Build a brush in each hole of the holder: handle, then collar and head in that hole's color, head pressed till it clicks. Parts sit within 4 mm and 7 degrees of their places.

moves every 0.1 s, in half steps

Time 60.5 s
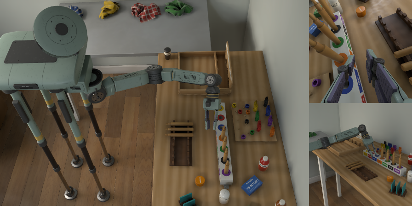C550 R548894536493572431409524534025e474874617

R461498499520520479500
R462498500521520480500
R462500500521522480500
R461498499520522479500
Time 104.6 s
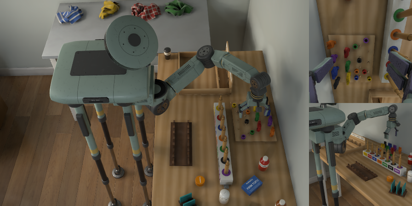C550 R600867534500600500400500502111e547831603

hold
hold
hold
hold
R498510499500500500460
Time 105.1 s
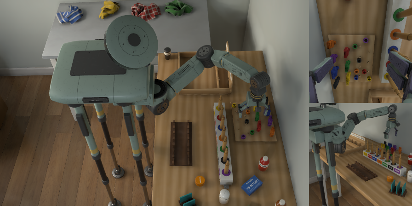C550 R600867534500600500400500502111e547831603

R495526497500500500460
R490548496500500500460
R487570494500500500460
R484590495500500500460
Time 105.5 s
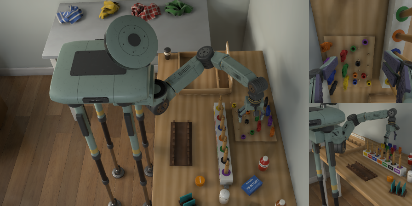C550 R598877533500600500400500502091e547835606

R483598494500500500460
R483590494500500500460
R484580492500500500460
R489554495500500500468
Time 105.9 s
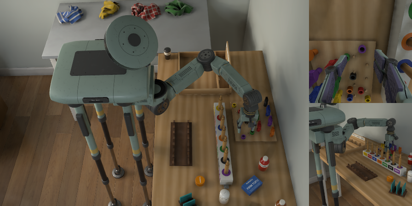C550 R594897532500600501400500502055e548844609

R494534499
R498514499
hold
hold
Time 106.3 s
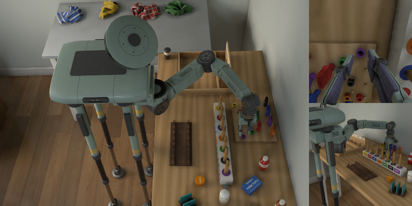C550 R593902531500600501400500502032e548846609

hold
R500508500
R500518500
R500526500
R500530500498500499500
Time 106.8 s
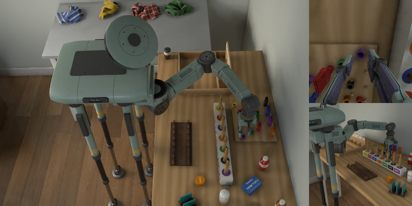C550 R594905531500600500400500502032e549847610

R500528500
R500522500500500500482
R500512500
R500506500
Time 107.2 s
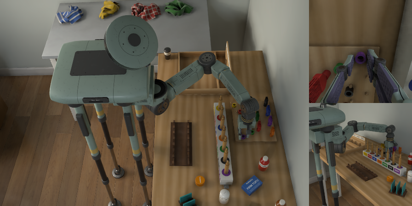C550 R593910531500600500400500502025e549850610

hold
hold
R500492500
R500478500
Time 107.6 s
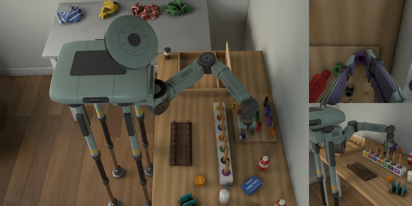C550 R593909531500600500400500502021e549850610

R500456500500500500490
R500436500
R498418496
R495406492
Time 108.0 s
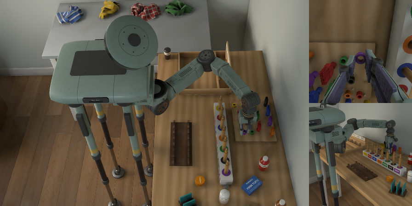C550 R593896531500600500400500502021e548843609

R490404482
R484410469
R475418452
R468432438
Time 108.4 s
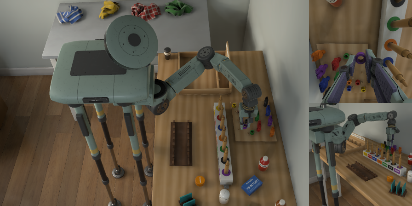C550 R590876525500600500400500502021e548833603

R462454428
R457468417
R455484413
R455494413
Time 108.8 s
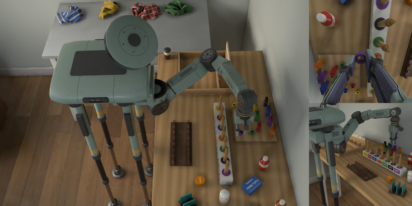C550 R581869507500600501400500502021e551826591

R454498411
R454500411e520496433
R451500411e529518426
R455500413e524518426
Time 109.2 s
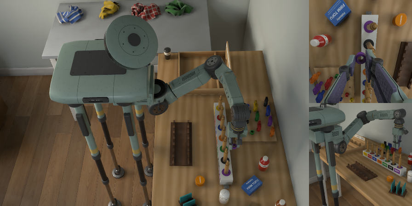C550 R571868488500600501400500502021e556826575

R461500422
R466502437
R479508461
R492514483
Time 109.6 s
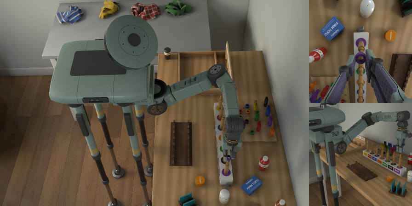C550 R563869474500600501400500502021e558826562

R498512496
hold
R500500500
hold
hold
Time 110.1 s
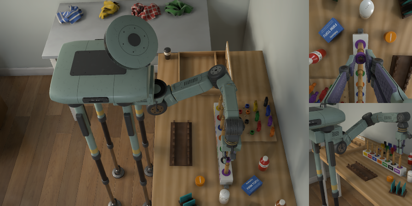C550 R563871474500600500400500502021e558827562

R502504501
R502506501
R500508500
R500510500
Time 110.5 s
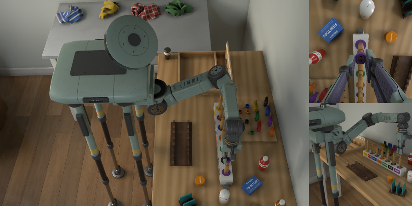C550 R563872474500600500400500502021e559827562

R500510500
R500510500
R500510500
R500512500
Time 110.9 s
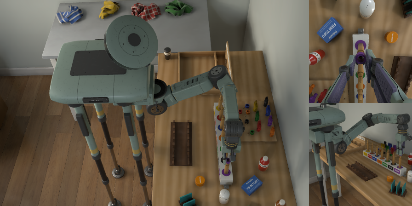C550 R563874474500600500400500502021e559828563

R500512500
R500510500
R500508500
R500508500
